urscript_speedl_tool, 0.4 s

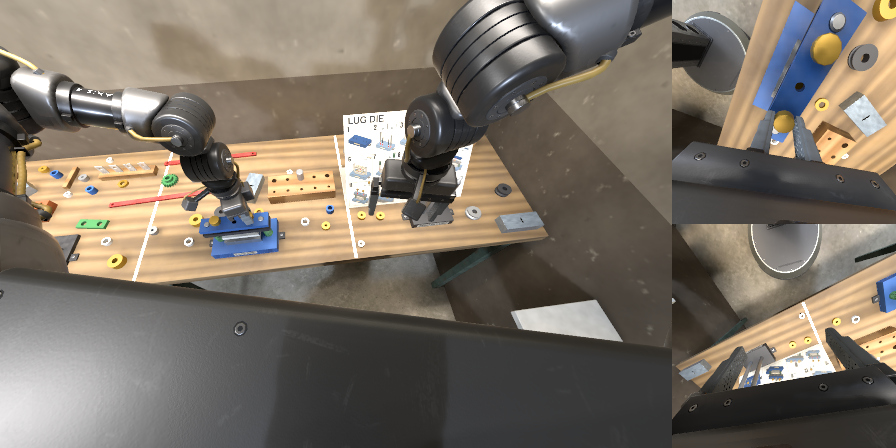R 133 396 245, 0 100 0, -99 0 12, 110. L -245 546 326, 3 100 1, -36 0 93, 26. Base. Camera 694, 0 88 48, 100 0 0

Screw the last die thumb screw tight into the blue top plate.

speedl(in_tool([0.000, 0.000, 0.000, 0.00, 0.00, 0.00]), a=5) # right
rq_move(0) # right
speedl(in_tool([0.000, 0.000, 0.000, 0.01, 0.00, 0.64]), a=5) # left
rq_move(254) # left
set_base([0.000, 0.000, 0.000])
